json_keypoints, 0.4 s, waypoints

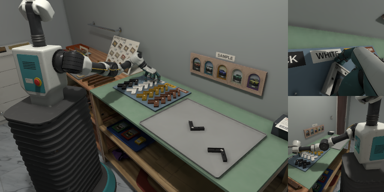R 673 -376 28, -2 -3 -100, 27 -96 2, 84, tips 14 -3 124, 24 97 125, 6 96 125, -10 42 58, -22 41 53. Base. Camera -824 -920 754, 81 34 -47, 35 -93 -6
{"arm": {"points": [675.3, -372.4, 148.1, 659.4, -325.6, 27.0, 687.3, -425.8, 29.3], "thumb": [14.5, -2.9, 124.3], "index": [23.5, 96.5, 125.4], "middle": [6.2, 95.8, 125.2], "ring": [-9.7, 41.7, 58.0], "little": [-21.9, 41.3, 52.5]}, "base": [0.0, 0.0, 0.000]}

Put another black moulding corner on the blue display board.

{"arm": {"points": [675.0, -371.8, 179.7, 659.2, -325.5, 58.6, 687.0, -425.1, 61.0], "thumb": [15.5, -2.3, 124.2], "index": [23.4, 96.4, 125.3], "middle": [6.1, 96.1, 125.1], "ring": [-9.7, 40.8, 64.6], "little": [-21.6, 39.9, 58.0]}, "base": [-0.1, -0.1, 0.000]}
